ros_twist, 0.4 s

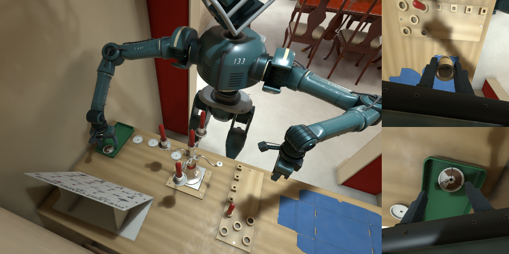R 439 -478 60, 1 0 -100, 46 -89 1, 70. L 401 320 303, 0 0 -100, -100 10 0, 30. Base. Camera 840 176 961, -59 -26 -77, -41 91 1

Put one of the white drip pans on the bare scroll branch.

right_twist: {linear: {x: -0.126, y: 0.189, z: 0.018}, angular: {x: 0.00, y: 0.00, z: 0.00}}
right_gripper: {position: 0.070}
left_twist: {linear: {x: 0.000, y: 0.000, z: 0.000}, angular: {x: 0.00, y: 0.00, z: 0.00}}
left_gripper: {position: 0.021}
cmd_vel: {linear: {x: 0.000, y: 0.000}, angular: {z: 0.000}}
